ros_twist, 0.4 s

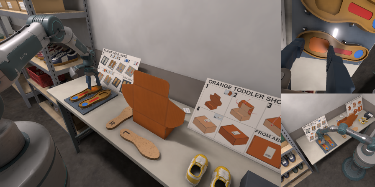R 684 189 52, -12 4 -99, -94 31 13, 66. Base. Camera -56 -512 613, 78 30 -54, 37 -93 1

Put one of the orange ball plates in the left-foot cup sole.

twist: {linear: {x: 0.105, y: 0.005, z: -0.001}, angular: {x: -0.11, y: -0.31, z: 0.00}}
gripper: {position: 0.066}
cmd_vel: {linear: {x: 0.000, y: 0.000}, angular: {z: 0.000}}
